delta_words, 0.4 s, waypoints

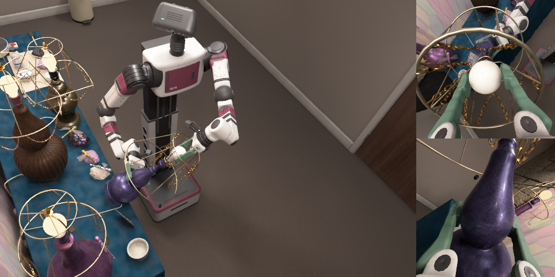R -147 1288 760, 28 -14 -95, -72 -68 -11, 87. L 22 1103 790, -68 73 -8, 11 21 97, 57. Camera 1460, 10 78 62, 99 -12 0

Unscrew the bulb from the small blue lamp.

R right 1 up 4 away 2 tipaway 0 close 10 L right 1 up 2 away 3 tipaway 36 ccw 40 tipleft 5 close 6
